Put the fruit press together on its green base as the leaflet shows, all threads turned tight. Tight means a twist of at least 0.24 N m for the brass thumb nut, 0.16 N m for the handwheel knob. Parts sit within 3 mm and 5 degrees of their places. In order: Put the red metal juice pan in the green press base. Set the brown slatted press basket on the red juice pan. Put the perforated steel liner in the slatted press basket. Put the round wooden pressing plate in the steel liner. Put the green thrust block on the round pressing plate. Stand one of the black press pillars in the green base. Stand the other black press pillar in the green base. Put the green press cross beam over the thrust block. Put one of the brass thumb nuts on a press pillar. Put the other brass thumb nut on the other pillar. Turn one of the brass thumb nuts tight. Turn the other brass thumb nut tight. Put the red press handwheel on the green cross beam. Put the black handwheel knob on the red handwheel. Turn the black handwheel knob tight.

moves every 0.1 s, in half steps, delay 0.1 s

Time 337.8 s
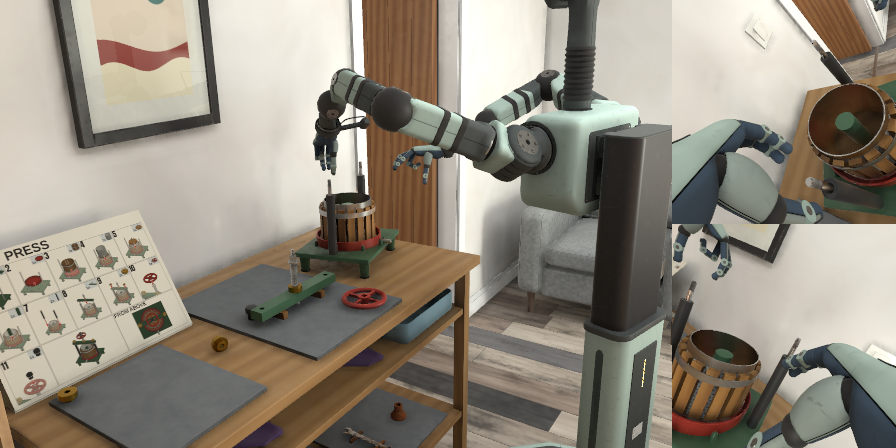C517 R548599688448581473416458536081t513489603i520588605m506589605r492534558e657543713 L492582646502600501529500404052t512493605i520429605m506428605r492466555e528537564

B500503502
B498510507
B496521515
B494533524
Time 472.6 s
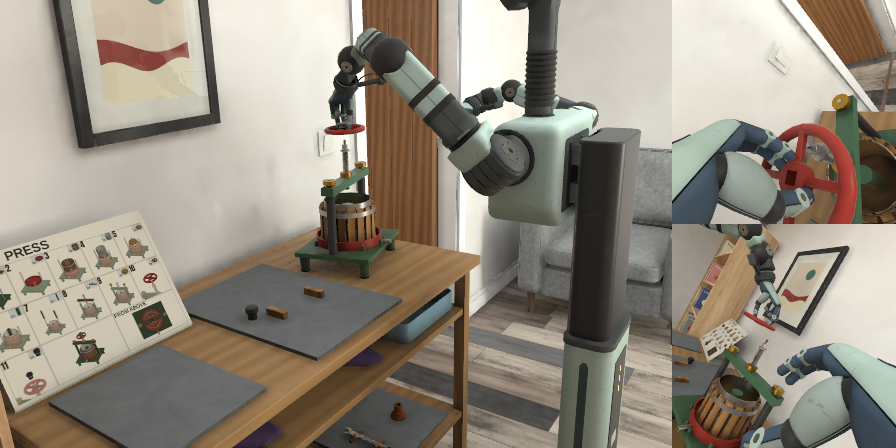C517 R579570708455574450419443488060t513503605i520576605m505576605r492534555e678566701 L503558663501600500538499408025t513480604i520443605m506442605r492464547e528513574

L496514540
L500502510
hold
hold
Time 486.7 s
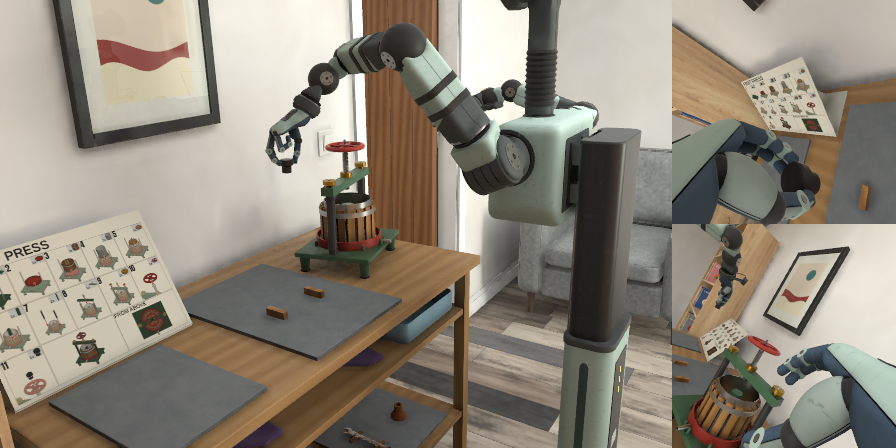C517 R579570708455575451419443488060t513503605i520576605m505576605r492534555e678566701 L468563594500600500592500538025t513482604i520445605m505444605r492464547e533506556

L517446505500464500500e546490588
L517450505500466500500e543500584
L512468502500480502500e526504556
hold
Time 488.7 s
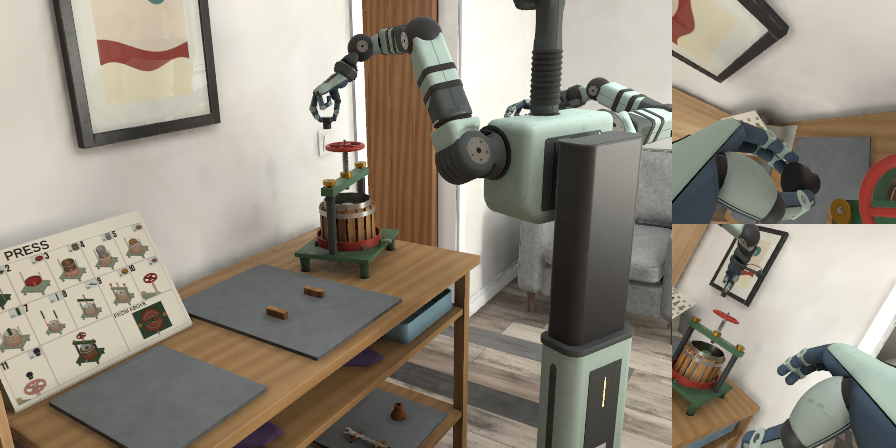C517 R637570715438574476422443525060t513503605i520576605m505576605r492534555e723566664 L493550661499600500597501523025t513482604i520445605m505444605r492464547e548503610

B500500468
B500500481
hold
hold
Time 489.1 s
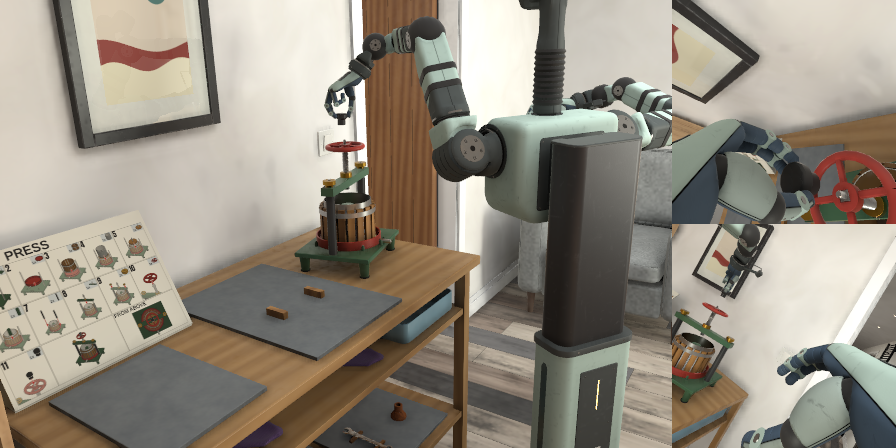C517 R651570712436574482425443533060t513503605i520576605m505576605r492534555e731566653 L501550673499600500599501513025t512482604i520445605m505444605r492464547e551503618

hold
hold
hold
hold
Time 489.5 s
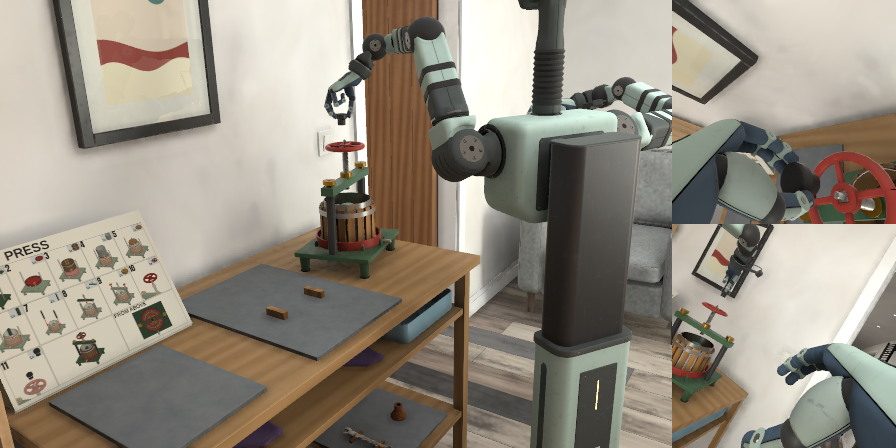C517 R650570712436575482425443533060t513503605i520576605m505576605r492534555e731566653 L501550673499600500599501513025t512482604i520445605m505444605r492464547e551503618

hold
hold
hold
L501524496502500498500e497498493
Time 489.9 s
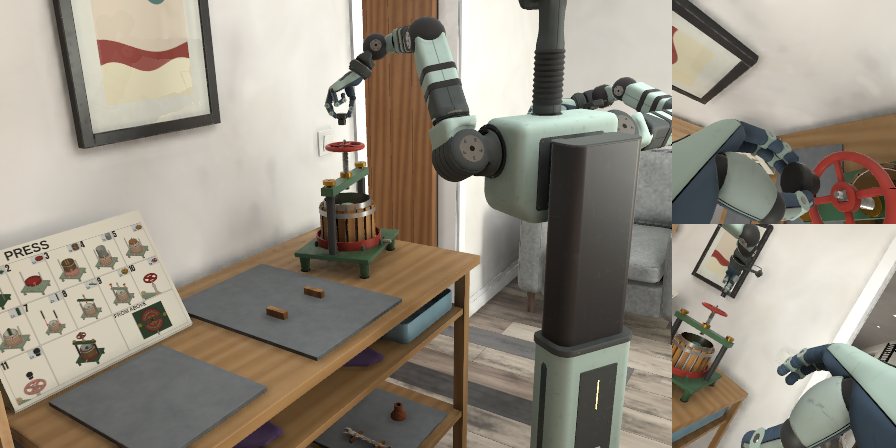C517 R650570712436575482425443533060t513503605i520576605m505576605r492534555e731566653 L501550673499600500599501513025t512482604i520445605m505444605r492464547e551503618

L503546494e494494487
L501536492e498496491
hold
hold
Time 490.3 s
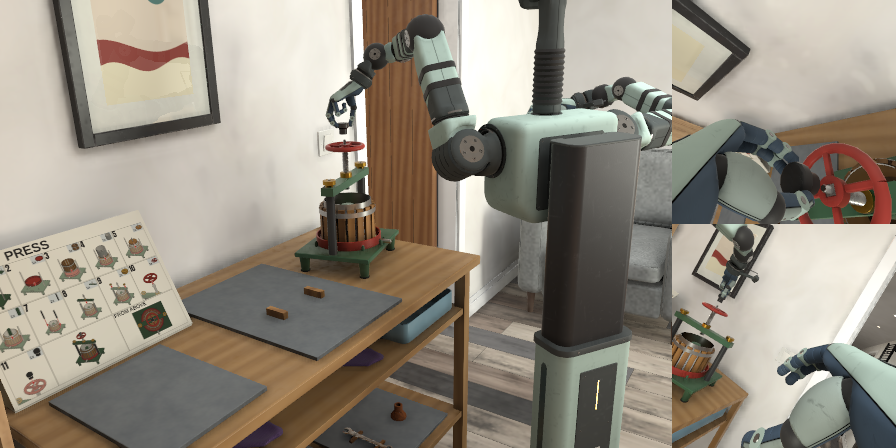C517 R650570712436575482425443533060t513503605i520576605m505576605r492534555e731566653 L501557673500600501599500513025t512482604i520445605m505444605r492464547e550502616

hold
hold
hold
L495500495t501491499
hold
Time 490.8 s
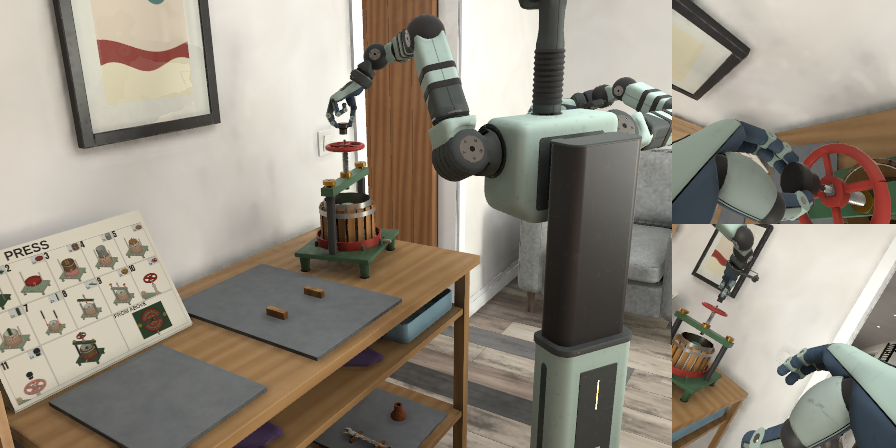C517 R650570712436575482425443533060t513503605i520576605m505576605r492534555e731566653 L501557673500600501599500513025t512482604i520445605m505444605r492464547e550502616

hold
L499500496
hold
L501502496
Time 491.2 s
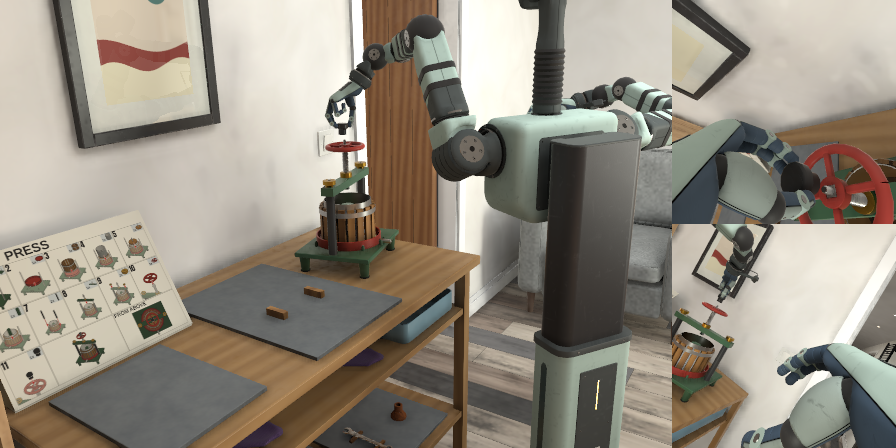C517 R650570712436575482425443533060t513503605i520576605m505576605r492534555e731566653 L501557673500600501599500513025t512482605i520445605m505444605r492464547e550502616

L502512498503502496500e502500500
L506520499503502494500e502500500
L504518499501500496500e501502504
L500512498
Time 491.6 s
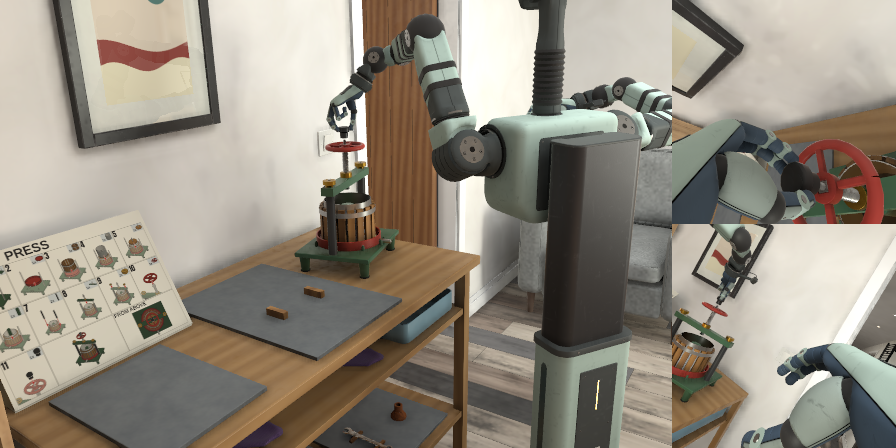C517 R650570712436575482425443533060t513503605i520576605m505576605r492534555e731566653 L502560673502600502599498512025t512482605i520445605m505444605r492464547e550502615

L499510496
L499508496
L499504496
hold
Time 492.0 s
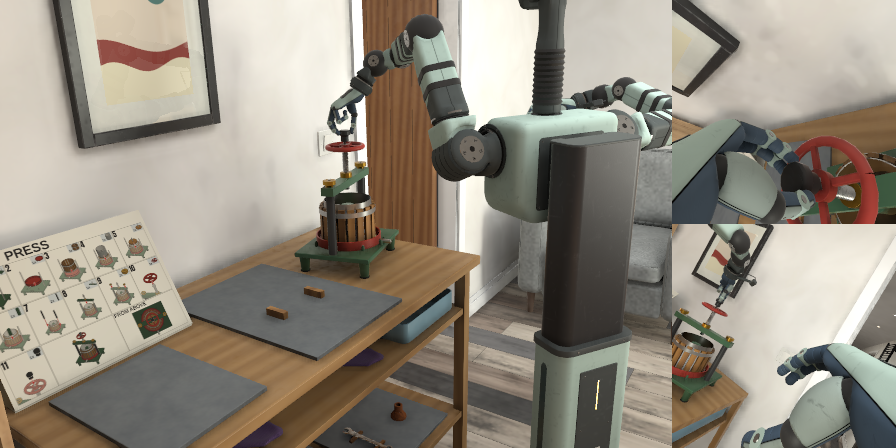C517 R650570712436575482425443533060t513503605i520576605m505576605r492534555e731566653 L502562673502600501599497512025t512482605i520445605m505444605r492464547e550502615

hold
L498502498
L498504498
L498504498
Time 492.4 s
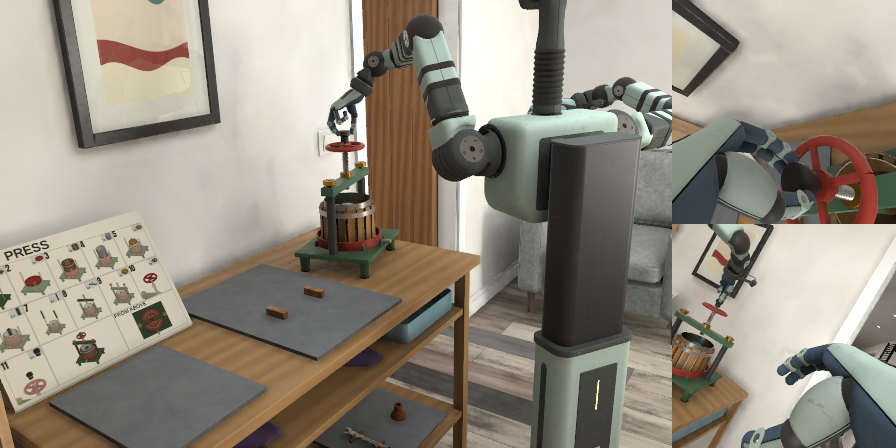C517 R650570712436575482425443533060t513503605i520576605m505576605r492534555e731566653 L502562673502600501599498512025t512482605i520445605m505444605r492464547e550502615

hold
hold
L499500496500506502500
L497500493497518504500
L497498493497552504500
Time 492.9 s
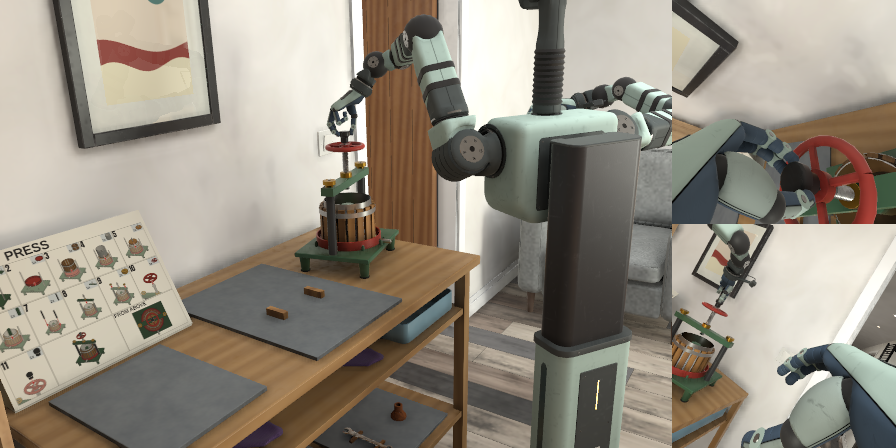C517 R650570712436575482425443533060t513503605i520576605m505576605r492534555e731566653 L502563674502600501599498511025t513482605i520444605m505444605r492464547e549502615

L499498494500586500500
L499500494502598498500t499490498i499504499m500506498
L497500493502596498500t499488497i499506499m500507498e420508407
L499500496500598498500t498488497m500507497e382542414
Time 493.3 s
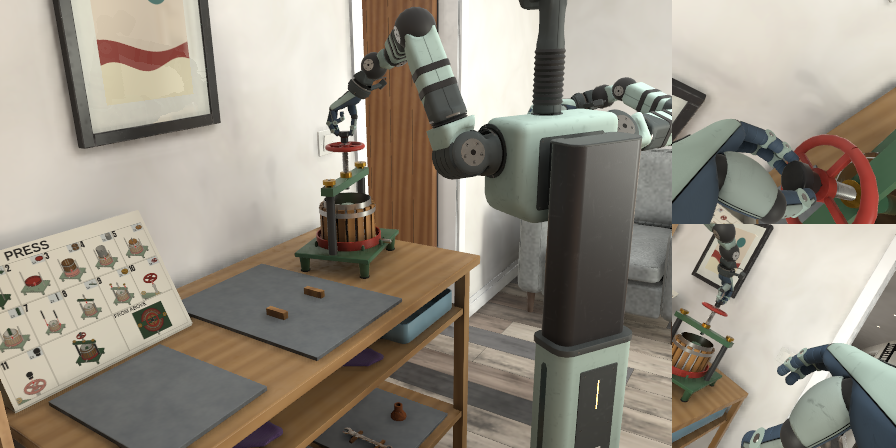C517 R650570712436575482425443533060t513503605i520576605m505576605r492534555e731566653 L502563673500600500591499458025t514481605i520444605m505444605r492464547e541498598

L498500498500602500500t497488497i499507498e369568426
L497500495500604500500t497489497i499508498m500508497e396570446
L497500495498604500500i499507498
L497500495500576500500
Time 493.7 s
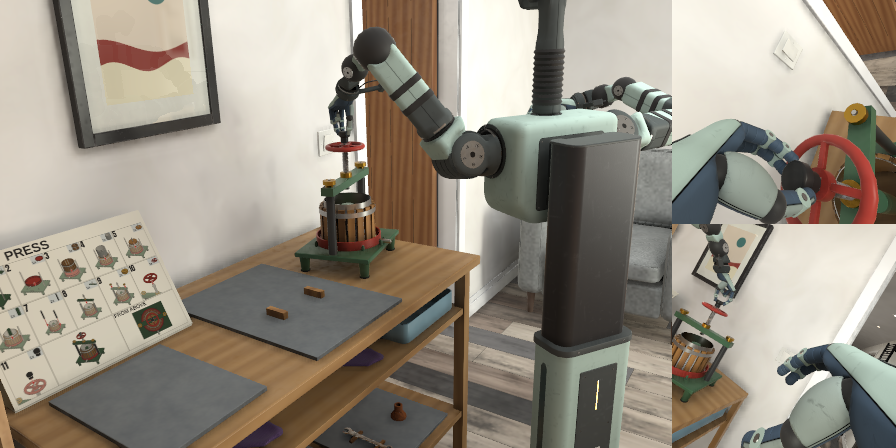C517 R650570712436575482425443533060t513503605i520576605m505576605r492534555e731566653 L502563674500600500538500407024t514481604i520444605m505444605r492464547e517509582

L495500493500532498500
hold
hold
L497500493498544500500
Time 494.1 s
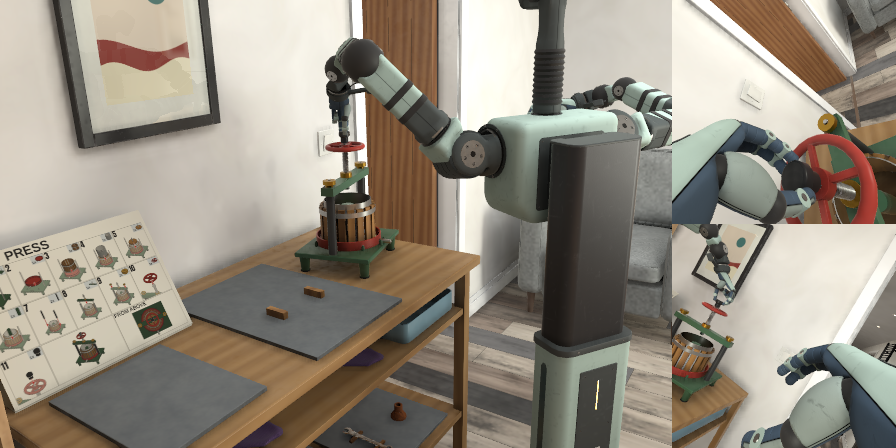C517 R651570712436575482425443533060t513503605i520576605m505576605r492534555e731566653 L502563674500600500503500400024t514481604i520444605m505444605r492464547e513513580

L499500494498588500500t496489497
L497502493498604498500
L497502495498608498500
L497502495498610500500
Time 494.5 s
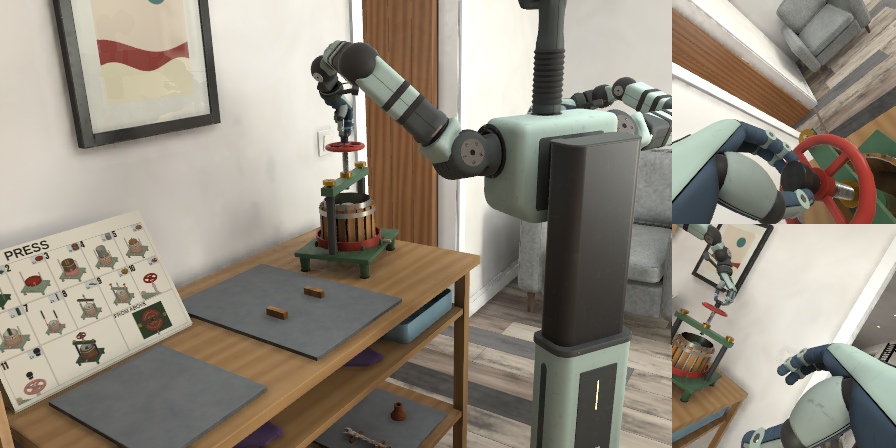C517 R650570712436575482425443533060t513503605i520576605m505576605r492534555e731566653 L503562673500600500454500411024t512481604i520444605m505444605r492464547e511515585

L497502495500608500500
L499504496498608500500
L499504496498602500500
L498504498498564500500
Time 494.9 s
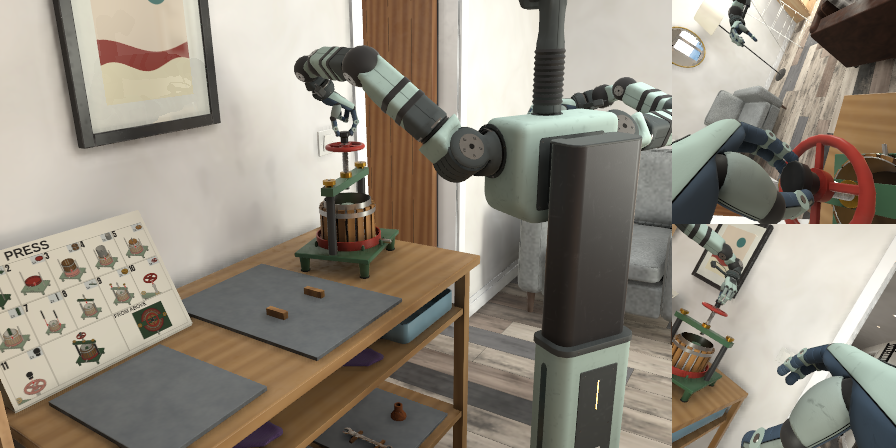C517 R650570712436575482425443533060t513503605i520576605m505576605r492534555e731566653 L503562673500600501404500472025t512481604i519444605m505444605r492464547e514518604

hold
L497502495498504500500
Lt499488498i500505499
hold
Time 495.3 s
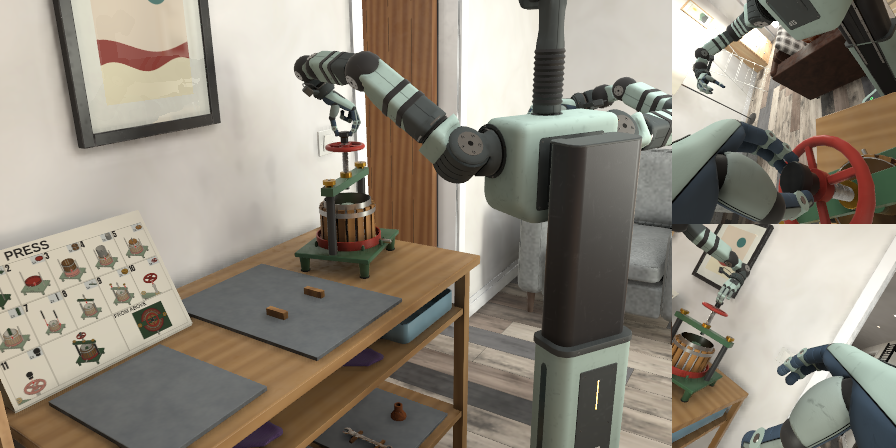C517 R650570712436575482425443533060t513503605i520576605m505576605r492534555e731566653 L503562673500600500400500500024t511482604i519445605m505444605r492464547e515520612

Lt500491498i500504499m500506498
L498502498500502500500t500497500i499501500m500502500
L498502498500504500500t499500500i499500500m500499500
L496500497500506500500t499501500i499499500
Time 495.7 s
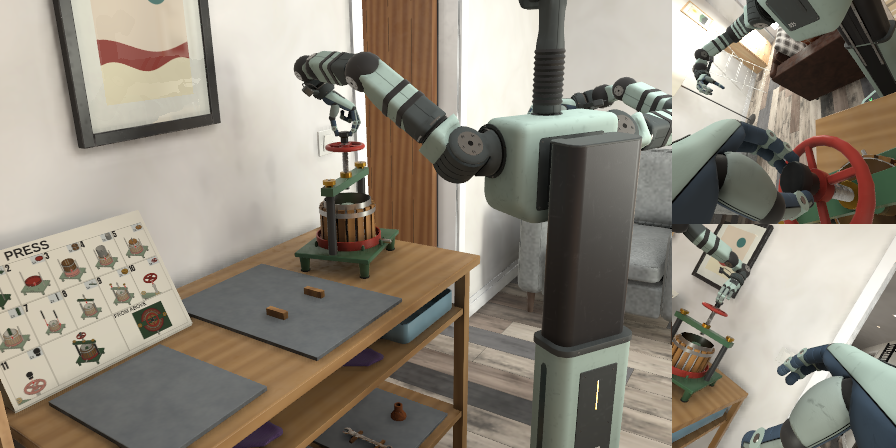C517 R651570712436575482425443533060t513503605i520576605m505576605r492534555e731566653 L503562673500600500400500501025t511482604i520445605m505444605r492464547e515521612

L494500497498498502500i500499500m500499500
L494498497498458502500t500501500i500499500m500499500
L496498497500414500500t500503500i500498500m500498500
L495498493502392500500t501506500i500493500m500493500r500501502
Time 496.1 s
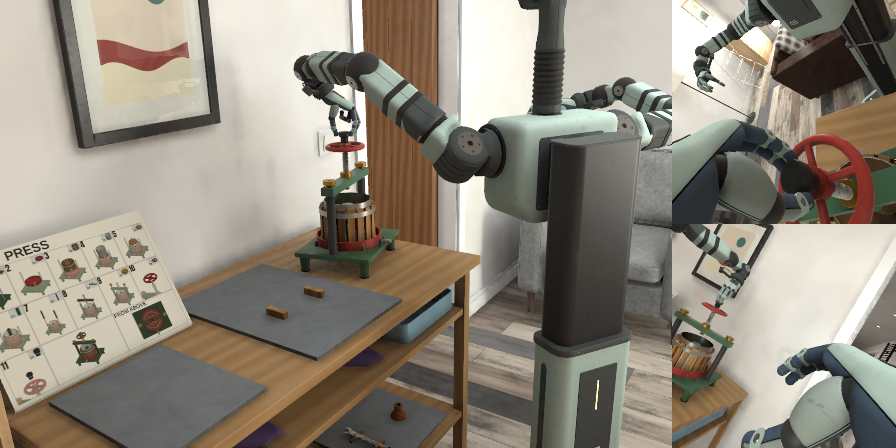C517 R651570712436575482425443533060t513503605i520576605m505576605r492534555e731566653 L502562673500600499400500491029t511483604i520442606m505442605r492464547e514520610

L495498493502388502500t501504500i500492499m500493500r500502505
L499498496502388502500t501502500r500502505e484496412
L500498500502390500500t501500500i500498500r500501505
L500498500500390502500r500500504
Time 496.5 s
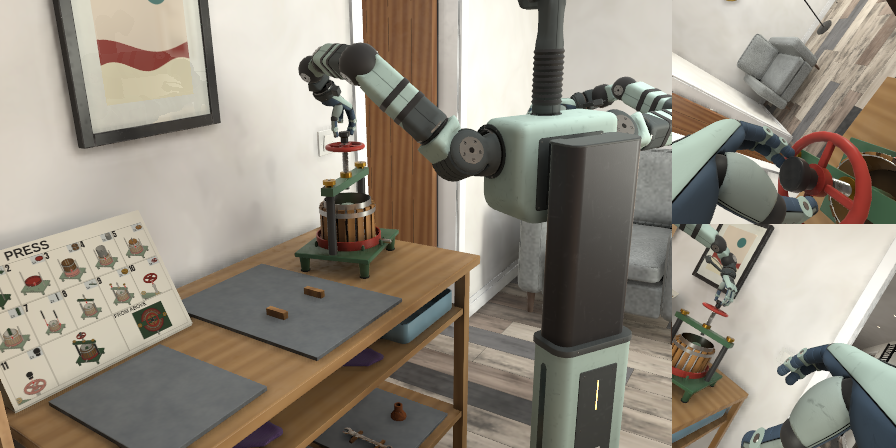C517 R650570711436575482425443533060t513503605i520576605m505576605r492534555e731566653 L502562673500600500439500421041t512487604i520434605m505435605r492466551e511516589

L500498500500390502500
L500498498502388502500i500501500r500500502e522478490
L500496498504390503500
L498496498502390502500
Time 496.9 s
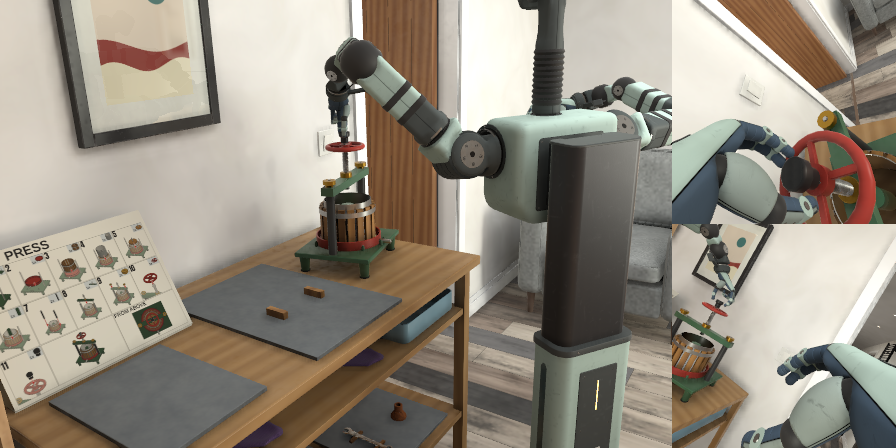C517 R650570712436575482425443533060t513503605i520576605m505576605r492534555e731566653 L502563673501600499516499401041t512487604i520434605m505434605r492466555e513513581

L500498500502392500500
L500500500502390500500
L500502498500388502500t500498500i500502500m500501500
L498502498500388502500t500495500i500505500m500505500e611482621
